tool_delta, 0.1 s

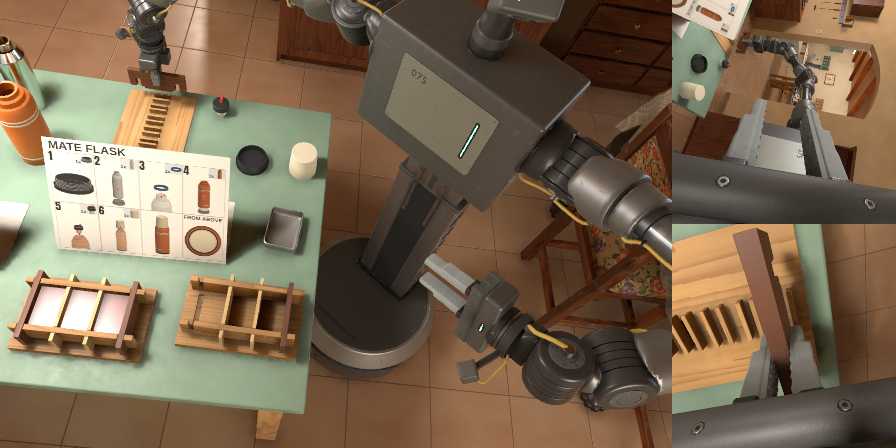R -350 1187 1125, -1 100 0, 7 0 100, 11. L 243 688 327, -65 24 72, -7 -96 27, 32. Camera 1286, 12 86 50, 99 -14 0

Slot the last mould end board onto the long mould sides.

R497481445502499500489 L499500499500500500500
